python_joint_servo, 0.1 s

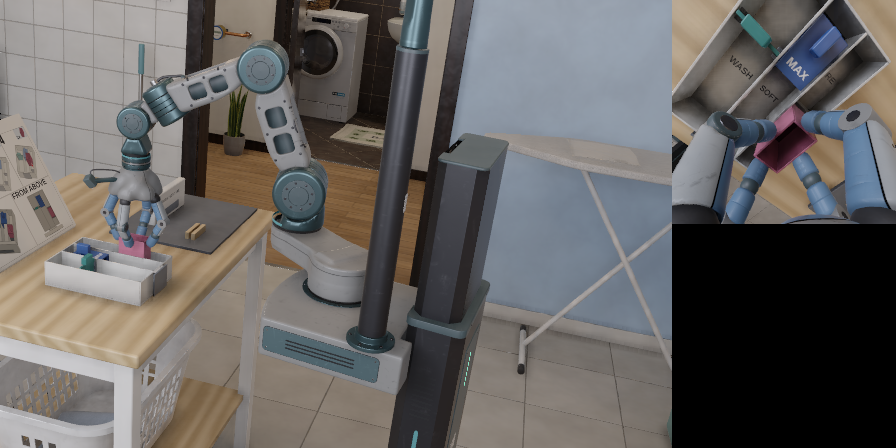R joints 31 -49 14 112 -1 54 102, 534 30 94, 0 0 -100, 12 -99 0, 32, tips 0 -24 157, 38 0 158, 0 27 158, -38 0 158. Torso joints 539. Base. Camera -381 1388 797, 30 -88 -36, -93 -36 11
arm.servo_j([0.532, -0.860, 0.245, 1.959, -0.009, 0.940, 1.786])
arm.gripper.move(0.032)
arm.move_thumb(0.000, -0.024, 0.157)
arm.move_index(0.038, 0.000, 0.158)
arm.move_middle(0.000, 0.027, 0.158)
arm.move_ring(-0.038, 0.000, 0.158)
torso.move(0.539)
base.move(0.000, 0.000, 0.000)

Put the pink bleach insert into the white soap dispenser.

arm.servo_j([0.534, -0.862, 0.251, 1.970, -0.009, 0.921, 1.786])
arm.gripper.move(0.017)
arm.move_thumb(0.000, -0.023, 0.157)
arm.move_index(0.034, 0.000, 0.157)
arm.move_middle(0.000, 0.022, 0.156)
arm.move_ring(-0.034, 0.000, 0.157)
